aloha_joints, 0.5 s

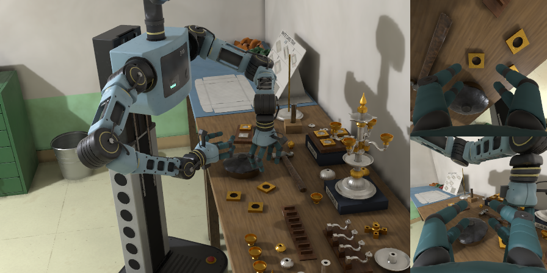R joints 33 73 -88 127 27 29 102, 311 -53 198, 29 96 0, 96 -29 0, 36, tips 19 -26 131, 19 26 131, -19 26 131, -19 -25 131. L joints 67 14 -84 88 67 -89 139, 437 -9 111, 0 -1 -100, -41 -91 0, 58, tips 19 37 131, 19 -37 131, -19 -37 131, -19 37 131. Torso joints 724. Base. Camera 898 -1430 967, -39 81 -45, 91 41 -6
[1.163, 0.247, -1.468, 1.541, 1.175, -1.550, 2.425, 0.52, 0.019, 0.037, 0.131, 0.019, -0.037, 0.131, -0.019, -0.037, 0.131, -0.019, 0.037, 0.131, 0.576, 1.283, -1.538, 2.217, 0.477, 0.513, 1.772, 0.32, 0.019, -0.026, 0.131, 0.019, 0.026, 0.131, -0.019, 0.026, 0.131, -0.019, -0.025, 0.131, 0.724, 0.000, 0.000, 0.000]

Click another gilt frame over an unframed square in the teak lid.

[1.091, 0.245, -1.505, 1.472, 1.115, -1.470, 2.398, 0.54, 0.019, 0.038, 0.131, 0.019, -0.038, 0.131, -0.019, -0.038, 0.131, -0.019, 0.038, 0.131, 0.576, 1.283, -1.539, 2.217, 0.477, 0.514, 1.772, 0.32, 0.019, -0.026, 0.131, 0.019, 0.026, 0.131, -0.019, 0.026, 0.131, -0.019, -0.026, 0.131, 0.724, 0.000, 0.000, 0.000]
